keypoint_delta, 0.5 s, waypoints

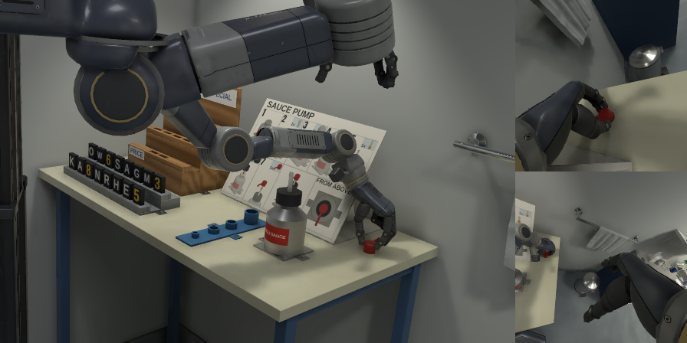R 182 154 1134, 0 100 0, 98 0 22, 96, tips 15 -12 123, 21 106 124, 4 106 125, -13 107 122, -28 104 102. L 316 563 1384, 0 100 0, -94 0 35, 22, tips 15 -24 124, 24 -61 125, 7 -61 126, -10 -43 56, -22 -41 51. Base. Camera 589, 2 29 96, 100 -8 0

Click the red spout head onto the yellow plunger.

R499500501501500499501500499 L500450499513500492487500512t503468488i497515494m498517492r500500500l500500500 B500500500
